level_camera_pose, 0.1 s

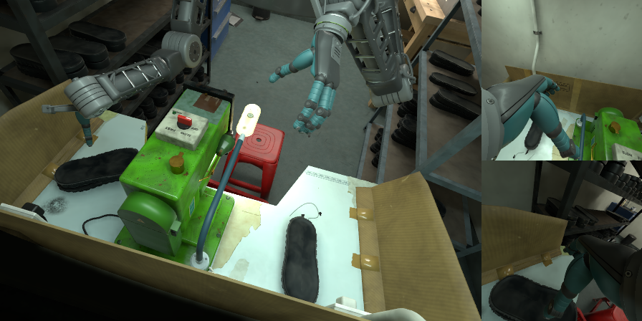R -383 598 528, -21 98 -7, -37 -1 93, 96, tips 15 -20 119, 21 112 121, 4 115 121, -13 115 117. L 125 316 383, -55 82 -16, -29 0 96, 96, tips 15 21 118, 21 -115 119, 4 -116 120, -13 -116 117. Camera 796, 10 80 59, 99 -12 0
R404650382479598493463499593096t500500500i500500500m500500500r500500500 L531579346445582484471500596096t500500500i500500500m500500500r500500500

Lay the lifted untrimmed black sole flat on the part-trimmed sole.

R404649382479598493463498593096t500499500i500504497 Li500499499
